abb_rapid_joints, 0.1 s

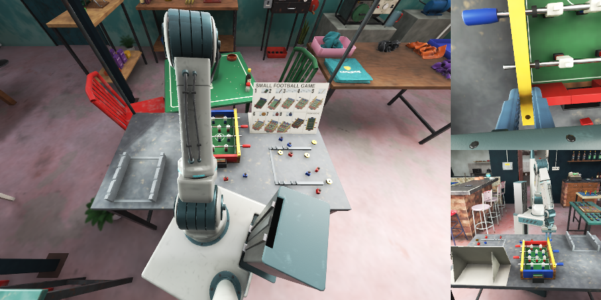R joints 69 33 14 130 -23 20 29, 263 -319 118, -1 1 -100, -91 -41 0, 15. Torso joints 593. Base. Head -67 56. Camera -49 85 813, 22 -51 -83, -92 -39 0
MoveAbsJ [69.3,33.4,13.5,129.6,-22.7,19.6,29.4], vmax, fine, tool0;
g_MoveTo 15.0;
Set_torso [593.3];
Set_base [0.0,0.0,0.0];
Set_head [-67.3,56.1];

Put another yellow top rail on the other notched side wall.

MoveAbsJ [68.1,34.3,12.7,129.4,-22.9,18.8,30.2], vmax, fine, tool0;
g_MoveTo 7.0;
Set_head [-67.2,56.0];
